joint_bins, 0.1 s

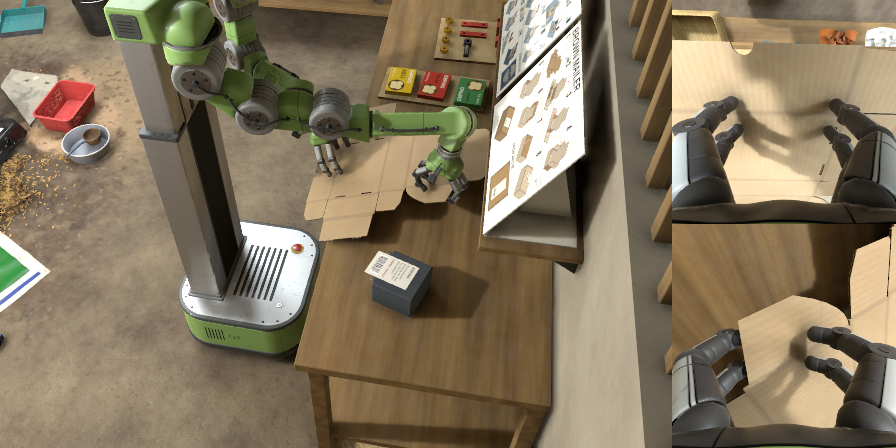R joints -10 46 25 21 140 121 -14, 639 -95 885, -12 0 -99, -94 31 11, 46, tips 18 -32 130, 18 31 130, -18 31 130, -18 -31 131. L joints -42 -41 30 114 132 102 100, 329 67 806, 41 0 -91, -1 100 0, 100, tips 18 58 146, 18 -58 146, -18 -58 147, -18 58 147. Torso joints 716. Base. Camera 701 -1416 2286, -17 63 -76, 98 21 -4

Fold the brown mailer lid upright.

128 137 114 126 132 120 133 94 128 128 128 128 128 128 128 128 128 128 128 128 127 127 129 129 126 129 128 202 128 128 128 128 128 128 128 128 128 128 128 128 128 128 128 128
